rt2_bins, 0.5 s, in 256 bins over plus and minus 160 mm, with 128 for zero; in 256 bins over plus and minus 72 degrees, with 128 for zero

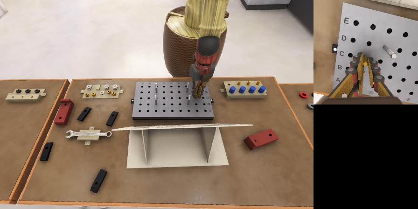R 409 -170 66, 0 0 -100, -7 -100 0, 9. Base. Camera 858 -497 709, -57 15 -81, 31 95 -4

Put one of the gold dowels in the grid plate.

0 128 128 118 128 128 128 243 128 128 128
